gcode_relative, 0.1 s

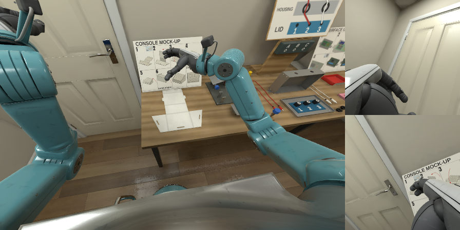R 527 -44 1137, 7 94 -34, 100 -9 -4, 96, tips 15 -36 106, 21 129 107, 4 130 108. L 516 260 1289, 98 -4 -21, -13 -90 -42, 12, tips 16 -27 123, 16 -64 124, 6 -44 72. Base. Head -10 54. Camera 134 -12 1373, 58 -10 -81, -17 -99 0

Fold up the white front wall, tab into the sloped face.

T1 G91 G1 X4.6 Y-3.2 Z-13.4 A-1.9 B-0.1 C0.3 S96.0
T2 G91 G1 X4.7 Y-18.9 Z-13.9 A1.4 B1.8 C-3.6 S23.9
T2 M100 (index) -0.2 -1.2 0.2
